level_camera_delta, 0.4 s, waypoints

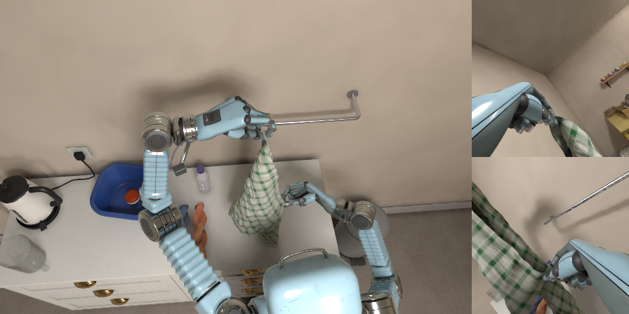R 146 1075 470, -85 32 -41, -43 -1 90, 0, tips 19 82 125, 19 94 128, 7 69 81, -10 65 58, -22 62 51. L 53 664 463, 63 77 8, -76 64 -13, 0, tips 17 -79 126, 18 -94 128, 6 -71 80, -9 -65 57, -22 -62 51. Camera 2232, -2 86 52, 100 2 0

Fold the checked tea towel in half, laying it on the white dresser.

R571451511517507482501t499517492i503479491m501499496r500500500l501500500 L466508495492471503500t501481493i504521491m500501497r500500500l500500500
